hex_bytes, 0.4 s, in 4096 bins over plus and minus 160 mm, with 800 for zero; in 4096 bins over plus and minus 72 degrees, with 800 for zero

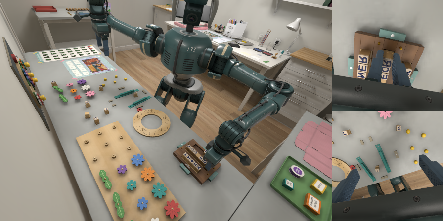R -279 316 777, 0 100 1, -54 -1 84, 110. L 251 552 312, 0 100 0, -77 0 -64, 17. Base. Camera 598, 9 66 74, 99 -13 0

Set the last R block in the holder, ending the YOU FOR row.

8008008008008008000007F580586B800800800E8B800800800
